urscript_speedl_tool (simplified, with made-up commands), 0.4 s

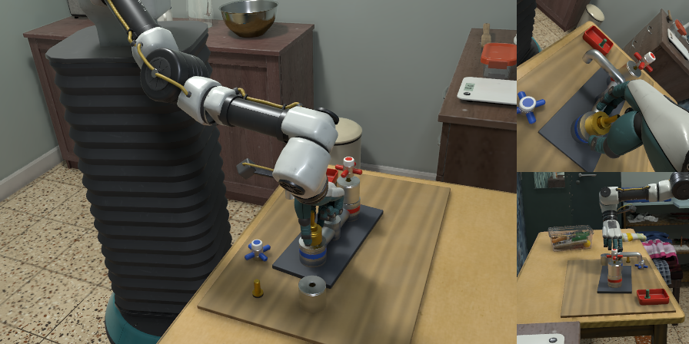R 62 593 798, 0 100 0, 36 0 93, 42, tips 15 18 125, 24 75 125, 7 75 125, -10 40 66, -22 40 59. Base. Camera 682, -3 50 87, 100 7 0

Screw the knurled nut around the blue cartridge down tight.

speedl(in_tool([-0.002, -0.001, 0.001, -0.01, 0.00, 0.00]), a=5)
rq_move(151)
set_thumb([-0.002, 0.007, 0.000])
set_index([0.000, -0.007, 0.000])
set_middle([0.000, -0.006, 0.000])
set_ring([0.000, 0.000, 0.000])
set_little([0.000, 0.000, 0.000])
set_base([0.000, 0.000, 0.000])
